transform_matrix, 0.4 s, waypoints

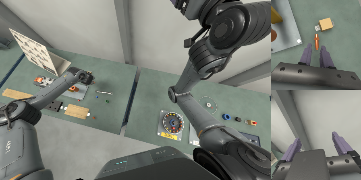R 538 -240 669, 99 0 -14, 0 -100 0, 94. L 617 313 98, 41 30 -86, 59 -81 0, 27. Base. Camera 211 -11 826, 30 -7 -95, -21 -98 0
right matrix: 0.142 -0.002 0.990 0.538 0.001 -1.000 -0.002 -0.240 0.990 0.001 -0.142 0.669; gripper: 0.094
left matrix: 0.700 0.587 0.408 0.617 0.506 -0.810 0.296 0.313 0.504 0.000 -0.864 0.098; gripper: 0.027
base: 0.000 0.000 0.000

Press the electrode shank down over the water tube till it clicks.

right matrix: 0.142 -0.001 0.990 0.538 0.001 -1.000 -0.001 -0.240 0.990 0.001 -0.142 0.669
left matrix: 0.552 0.740 0.385 0.622 0.606 -0.673 0.425 0.299 0.573 -0.002 -0.820 0.056
